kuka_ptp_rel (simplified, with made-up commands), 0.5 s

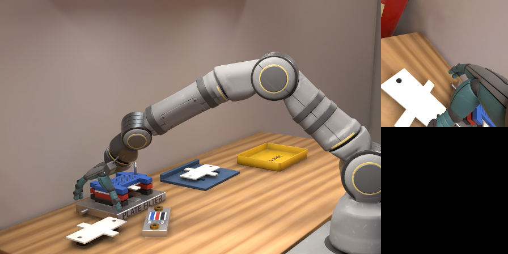R joints -25 38 0 82 -32 28 47, 600 211 873, 3 -2 -100, 100 3 3, 81, tips 13 -24 95, 18 102 96, 3 103 97. Torso joints 476. Base. Camera -313 1111 1337, 57 -79 -22, -81 -59 0

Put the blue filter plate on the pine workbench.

PTP_REL {A1 16.97, A2 1.61, A3 8.54, A4 -10.99, A5 9.74, A6 6.82, A7 -21.47}
GRIP(80.4)
SET_thumb({thumb_x 0.0, thumb_y 11.3, thumb_z 5.8})
SET_index({index_x 0.0, index_y -17.7, index_z 7.1})
SET_middle({middle_x 0.1, middle_y -12.0, middle_z 3.8})
